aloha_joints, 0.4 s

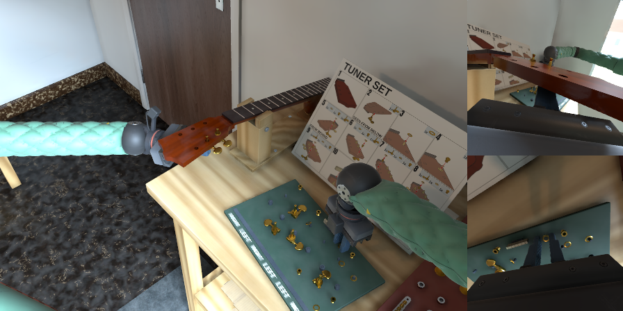R joints 105 53 -110 115 -85 79 -81, 698 -250 843, 0 0 -100, -63 -77 0, 17. L joints 81 60 -94 113 20 38 -118, 710 118 973, 6 -98 17, -100 -6 0, 0. Torso joints 517. Base. Camera 73 -295 1719, 62 33 -71, 46 -89 -1
[1.419, 1.053, -1.633, 1.967, 0.342, 0.669, -2.059, 0.00, 1.836, 0.932, -1.928, 2.010, -1.491, 1.371, -1.411, 0.15, 0.517, 0.000, 0.000, 0.000]

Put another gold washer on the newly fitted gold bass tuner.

[1.412, 1.052, -1.624, 1.967, 0.353, 0.672, -2.068, 0.00, 1.832, 0.936, -1.932, 2.014, -1.496, 1.368, -1.412, 0.16, 0.518, 0.000, 0.000, -0.001]
